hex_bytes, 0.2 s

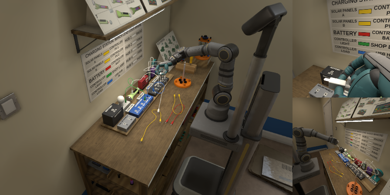R 87 670 1138, -28 64 -72, -95 -6 31, 1, tips 12 29 91, 16 46 93, 6 38 52. Base. Camera 1002, 0 60 80, 100 0 0

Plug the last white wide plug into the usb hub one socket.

6A080E8057DD64A81BFFF800800800800800800800800800800800800
